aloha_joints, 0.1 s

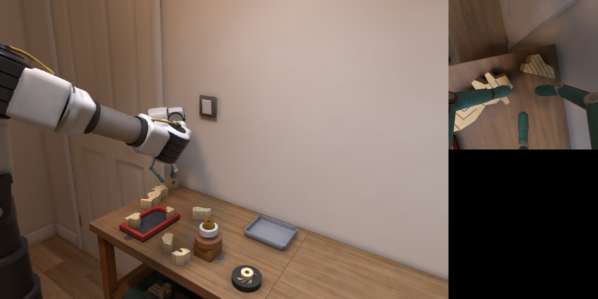R joints 63 6 -70 65 -129 81 -95, 620 115 871, 22 8 -97, 84 -53 14, 40, tips 0 -26 200, 23 13 200, -23 13 200. Torso joints 447. Base. Camera -67 -821 1394, 70 64 -31, 68 -73 4
[1.098, 0.107, -1.223, 1.126, -2.254, 1.409, -1.658, 0.23, 0.000, -0.026, 0.200, 0.023, 0.013, 0.200, -0.023, 0.013, 0.200, 0.447, 0.000, 0.000, 0.000]

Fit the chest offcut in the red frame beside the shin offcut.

[1.133, -0.042, -1.222, 0.895, -2.290, 1.346, -1.689, 0.23, 0.000, -0.027, 0.200, 0.022, 0.013, 0.200, -0.022, 0.013, 0.200, 0.447, 0.000, 0.000, 0.000]
